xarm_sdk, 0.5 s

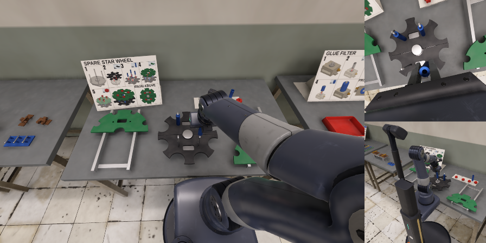R 344 53 232, 34 1 -94, 3 -100 0, 21. Base. Head -3 54. Camera 12 150 734, 58 -3 -81, -5 -100 0
arm.set_servo_cartesian([343.8, 53.2, 231.6, -179.9, -19.6, 1.8])
arm.set_gripper_position(165)
base.move(0.0, 0.0, 0.0)
head.move(-3.0, 54.5)

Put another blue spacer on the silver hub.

arm.set_servo_cartesian([343.1, 52.2, 209.1, -179.9, -19.7, 1.8])
arm.set_gripper_position(0)
